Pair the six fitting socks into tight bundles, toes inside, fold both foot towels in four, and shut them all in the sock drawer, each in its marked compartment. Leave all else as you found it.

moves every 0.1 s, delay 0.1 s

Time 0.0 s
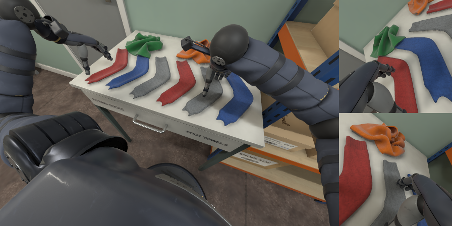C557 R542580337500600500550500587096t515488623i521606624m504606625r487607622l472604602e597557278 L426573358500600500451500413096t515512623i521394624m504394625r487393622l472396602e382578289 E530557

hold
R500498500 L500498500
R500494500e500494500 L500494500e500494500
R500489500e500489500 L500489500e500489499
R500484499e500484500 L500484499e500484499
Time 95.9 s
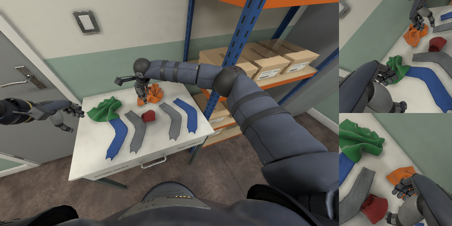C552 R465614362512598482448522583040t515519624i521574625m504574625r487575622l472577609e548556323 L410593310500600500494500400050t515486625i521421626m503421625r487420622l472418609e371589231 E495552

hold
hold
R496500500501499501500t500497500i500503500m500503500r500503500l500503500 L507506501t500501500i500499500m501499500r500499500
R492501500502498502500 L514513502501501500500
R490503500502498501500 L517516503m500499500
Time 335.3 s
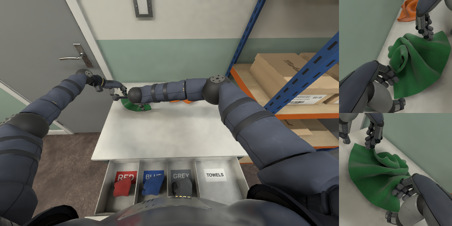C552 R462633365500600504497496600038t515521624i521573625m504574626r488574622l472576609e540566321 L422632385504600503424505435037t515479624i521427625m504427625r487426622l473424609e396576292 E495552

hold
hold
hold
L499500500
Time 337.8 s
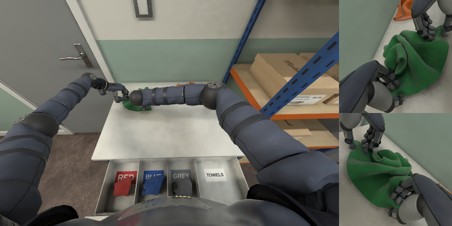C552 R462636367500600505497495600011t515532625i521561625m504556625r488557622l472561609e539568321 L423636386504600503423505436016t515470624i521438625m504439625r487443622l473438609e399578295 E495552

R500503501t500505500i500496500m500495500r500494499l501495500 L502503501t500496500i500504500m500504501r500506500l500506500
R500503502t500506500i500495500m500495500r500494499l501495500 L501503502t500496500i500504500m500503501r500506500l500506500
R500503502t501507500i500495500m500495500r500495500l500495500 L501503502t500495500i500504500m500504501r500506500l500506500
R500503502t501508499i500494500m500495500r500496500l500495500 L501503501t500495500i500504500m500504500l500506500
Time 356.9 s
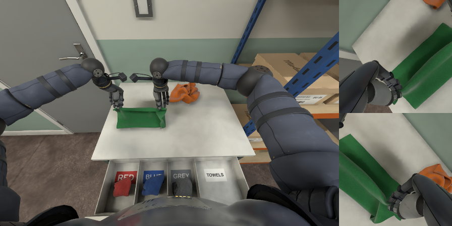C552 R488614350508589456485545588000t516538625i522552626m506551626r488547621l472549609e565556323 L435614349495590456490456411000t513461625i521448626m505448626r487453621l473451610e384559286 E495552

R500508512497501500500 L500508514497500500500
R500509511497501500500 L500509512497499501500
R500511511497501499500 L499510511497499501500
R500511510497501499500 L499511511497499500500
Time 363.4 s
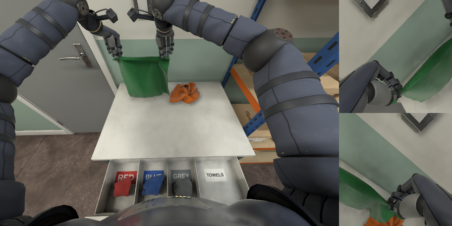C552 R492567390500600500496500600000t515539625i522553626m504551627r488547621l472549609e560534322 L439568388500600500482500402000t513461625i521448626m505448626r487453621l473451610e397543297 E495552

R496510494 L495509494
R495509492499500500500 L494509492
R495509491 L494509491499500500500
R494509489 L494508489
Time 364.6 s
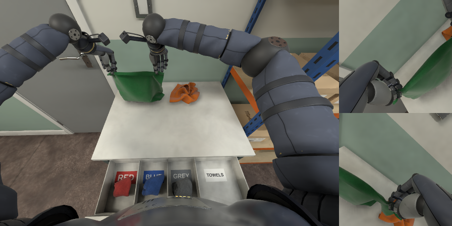C552 R484580375500600498496502600000t515539625i522553626m504551627r488547621l472549609e562538322 L431580373499600498482498402000t513461625i521448626m505448626r487453621l473451610e383549285 E495552

R497509486 L497509486
R497509486 L497510486499500500500
R497510486 L496509486
R497510486499500500500 L496509485499500500500
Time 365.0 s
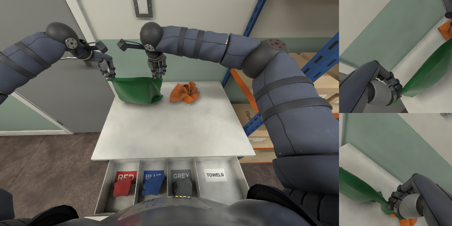C552 R483583369500600497496503600000t515539625i522553626m504551627r488547621l472549609e562539323 L430583368499600497482497402000t513461625i521448626m505448626r487453621l473451610e379551280 E495552

R497509485 L497509485
R498509484 L497509485
R498509485499500500500 L497509485
R498509485 L498509485499500500500
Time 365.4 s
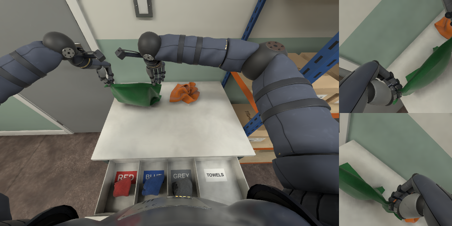C552 R482588362500600496496504600000t515539625i522553626m504551627r488547621l472549609e563540323 L429588361499600497482496402000t513461625i521448626m505448626r487453621l473451610e376553275 E495552

R498509485 L498510485
R498509485 L498509485
R498509485 L498509485
R499509485499499499500 L498509485
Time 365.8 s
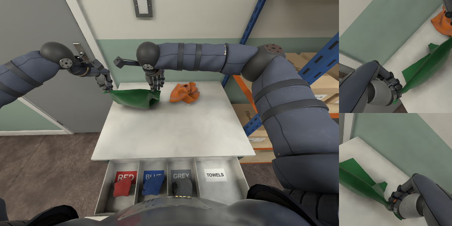C552 R481592356500600496496504600000t515539625i522553626m504551627r488547621l472549609e563542323 L428592355499600496482496402000t513461625i521448626m505448626r487453621l473451610e373554270 E495552

R499509485 L499509485499500500500
R499509485499500500500 L499508485
R500509485 L499508485
R500508486 L499508486
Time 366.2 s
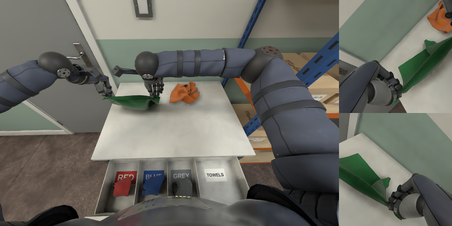C552 R481596350500600494495506600000t515539625i522553626m504551627r488547621l472549609e563543323 L427596348499600495482495402000t513461625i521448626m505448626r487453621l473451610e370556265 E495552

R500508486 L500508486
R500508486 L500508486e496498490
R500508486 L500509486
R501508486 L500508486499500500500
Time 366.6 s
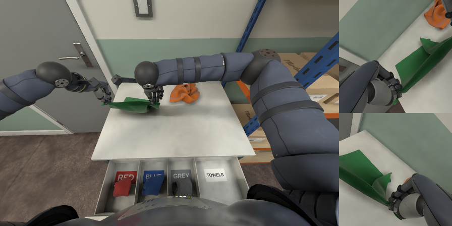C552 R480600344500600495495505600000t515539625i522553626m504551627r488547621l472549609e563545323 L427600342499600495482495402000t513461625i521448626m505448626r487453621l473451610e368556260 E495552

R501508486499500500500 L501508486
R501507486 L501507487
R501507487 L501507487
R501507487 L500507487
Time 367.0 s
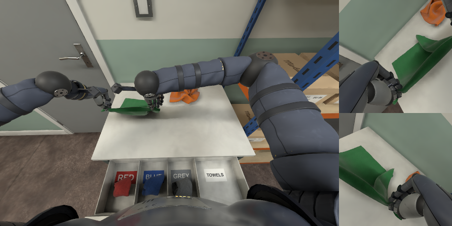C552 R481603337500600494495506600000t515539625i522553626m504551627r488547621l472549609e563547324 L428603336499600494482494402000t513461625i521448626m505448626r487453621l473451610e367557256 E495552

R501507487 L500507487
R501507487 L501507487
R502506488e498506500 L501506488
R502506489e498506500 L502506488
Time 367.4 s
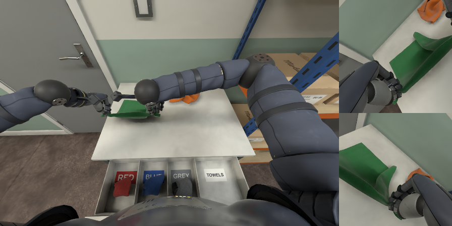C552 R481606332500600494495506600000t515539625i522553626m504551627r488547621l472549609e562548324 L428606330499600494482494402000t513461625i521448626m505448626r487453621l473451610e366557252 E495552

R502506489499500500500e498505500 L502506488499500500500
R502505489e498503500 L501505489
R502505489e498504500 L501505490
R502506489 L501505490
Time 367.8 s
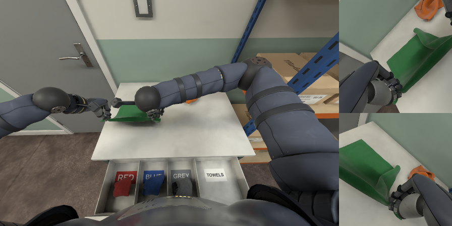C552 R482609327500600493495507600000t515539625i522553626m504551627r488547621l472549609e561550324 L429609326499600494482494402000t513461625i521448626m505448626r487453621l473451610e365557249 E495552

R502505491 L502505490
R501503495 L501503494
R500501498
L500500500
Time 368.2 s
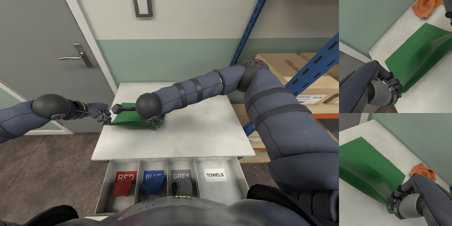C552 R482611324500600493495507600000t515539625i522553626m504551627r488547621l472549609e561551324 L429610322499600494482494402000t513461625i521448626m505448626r487453621l473451610e365557247 E495552

hold
hold
R501498505499500500500 L500498505499501501500
R501496509498500500500 L501496510497501501500
R501496512497500500500 L501496513497500501500
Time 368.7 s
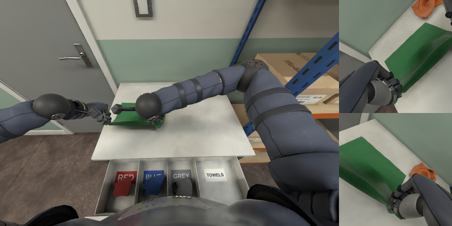C552 R482610325500600492495508600000t515539625i522553626m504551627r488547621l472549609e562551324 L429610324499600492482492402000t513461625i521448626m505448626r487453621l473451610e365557250 E495552

R501497512497500500500 L501496514497500501500
R501497512497500500500 L500496514497500501500
R501497512497500500500 L501496514497500500500
R501497513497500500500 L501497515497500501500
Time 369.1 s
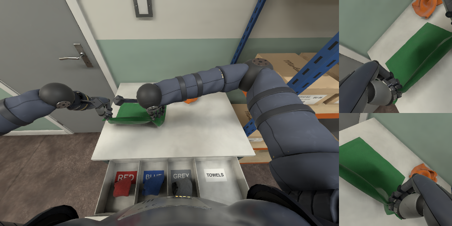C552 R483609330500599487495513599000t515539625i522553626m504551627r488547621l472549609e564550324 L429608330498599487482487402000t513461625i521448626m505448626r487453621l473451610e367558257 E495552

R501497514497500500500 L501498515497500501500
R502498515496500500500 L501499516497500501500
R502499515496500499500 L501499516497500501500e508497518
R501500515497500499500 L500499517496500501500
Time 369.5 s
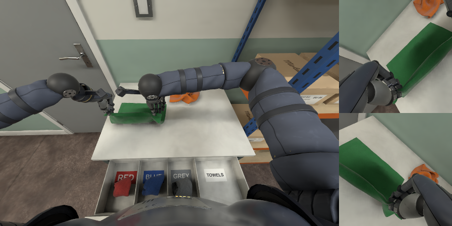C552 R483608336501598482496518598000t515539625i522553626m504551627r488547621l472549609e565550324 L430608336496598483482482403000t513461625i521448626m505448626r487453621l473451610e370558265 E495552

R501500514497500500500 L500499517496500501500
R501501515496500500500 L501501518496500501500
R501502517496500500500 L501502518496500501500
R501504517496500500500 L501503518497500501500
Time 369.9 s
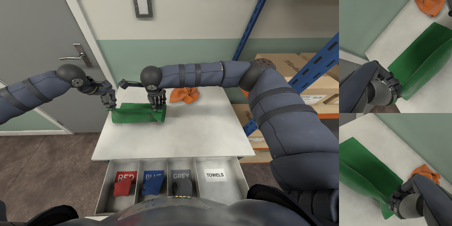C552 R483608343502597476496524597000t515539625i522553626m504551627r488547621l472549609e565551324 L430608344495597476482476405000t513461625i521448626m505448626r487453621l473451610e375558273 E495552

R501505517496500500500 L501504519497500501500
R501505517496501500500 L501506519496500501500
R502506517496501500500 L501507518496500501500
R502507516496500500500 L501507518496500501500
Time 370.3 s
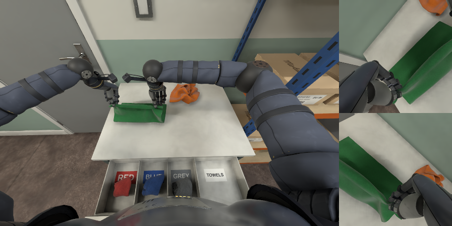C552 R484610350501595470496530595000t515539625i522553626m504551627r488547621l472549609e563553324 L430610352494595470483470406000t513461625i521448626m505448626r487453621l473451610e380559281 E495552

R501508515497500500500 L501507517497500501500
R501508514497501500500 L500508516497500501500
R501508514496501500500 L500508515496500501500
R501508513496500500500 L501508514496500501500
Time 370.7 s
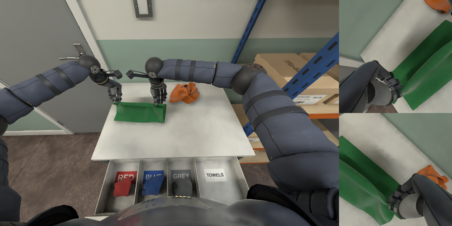C552 R484614357501593464497536593000t515539625i522553626m504551627r488547621l472549609e560555324 L430613359493593465483464408000t513461625i521448626m505448626r487453621l473451610e386560288 E495552

R501509511497500500500 L501509513497500501500
R501509511497501500500 L501510512497500501500
R501510510497501500500 L500510512497500501500e513501511
R501511509497500500500 L500511511497500500500e513501511
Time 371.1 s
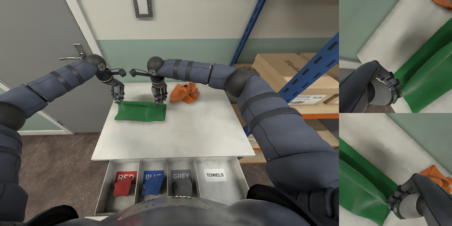C552 R484618362501591459498541591000t515539625i522553626m504551627r488547621l472549609e557558324 L431618365492591459484459410000t513461625i521448626m505448626r487453621l473451610e392561293 E495552

R501512509497500500500 L500511510497500500500
R501512508497501500500 L500513509497500501500
R501512507497501500500 L501513509497500501500
R501512507497500500500 L500513508497500501500
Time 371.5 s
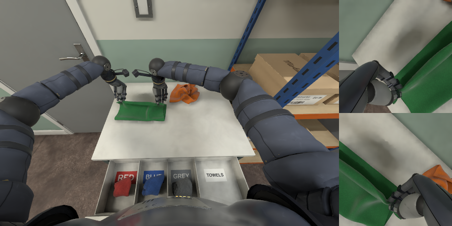C552 R484623365501589454498546589000t515539625i522553626m504551627r488547621l472549609e553561323 L431623369492589455484454413000t513461625i521448626m505448626r487453621l473451610e398563298 E495552

R501512506497500500500 L500512507498500501500
R500511505498500499500 L500512506498500501500
R501510504498500499500 L500510505498500501500
R501506503 L500506503
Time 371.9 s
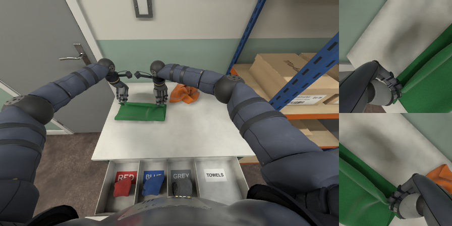C552 R484628368501587451499549587000t515539625i522552626m504551627r488547621l472549609e549564323 L431628372491587451485450415000t513461625i521448626m505448626r487453621l473451610e404565301 E495552

hold
hold
R500500499
hold
